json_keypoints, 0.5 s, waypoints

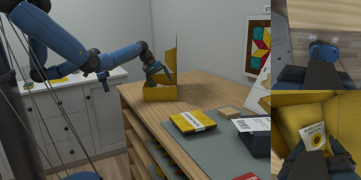R 648 52 57, 41 -16 -90, 84 -32 44, 87. L 346 225 13, 17 0 -99, 0 -100 0, 0. Base. Camera 340 -994 419, 14 93 -33, 98 -18 -10
{"right": {"points": [597.9, 71.4, 164.0, 602.6, 68.9, 32.7, 692.4, 34.8, 80.4]}, "left": {"points": [325.4, 225.7, 131.3, 345.9, 215.4, 13.1, 345.9, 235.4, 13.0]}, "base": [0.0, 0.0, 0.000]}

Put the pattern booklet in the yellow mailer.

{"right": {"points": [613.0, 65.1, 147.4, 595.5, 71.9, 16.7, 694.0, 34.2, 47.8]}, "left": {"points": [325.6, 225.6, 131.2, 346.1, 215.3, 13.0, 346.1, 235.3, 13.0]}, "base": [0.1, -0.1, 0.000]}
